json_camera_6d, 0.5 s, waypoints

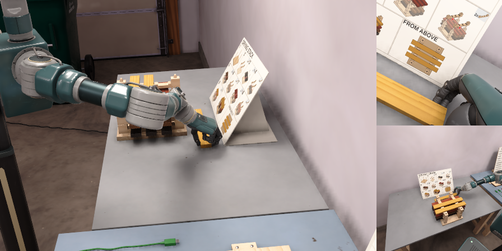R 61 58 1588, 3 77 64, 99 -9 6, 32, tips 15 23 124, 24 70 125, 6 71 125, -10 40 59, -21 40 53. Base. Camera 796, -5 -89 -46
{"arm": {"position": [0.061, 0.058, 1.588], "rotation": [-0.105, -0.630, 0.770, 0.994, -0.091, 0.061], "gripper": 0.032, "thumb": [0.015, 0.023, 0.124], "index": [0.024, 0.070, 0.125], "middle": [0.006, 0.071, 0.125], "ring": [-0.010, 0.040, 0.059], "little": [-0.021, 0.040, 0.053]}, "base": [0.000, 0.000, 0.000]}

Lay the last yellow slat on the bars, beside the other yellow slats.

{"arm": {"position": [0.070, 0.102, 1.503], "rotation": [-0.105, -0.629, 0.770, 0.994, -0.091, 0.061], "gripper": 0.018, "thumb": [0.017, 0.037, 0.121], "index": [0.023, 0.062, 0.124], "middle": [0.006, 0.063, 0.123], "ring": [-0.010, 0.042, 0.057], "little": [-0.021, 0.041, 0.051]}, "base": [0.000, 0.000, 0.000]}
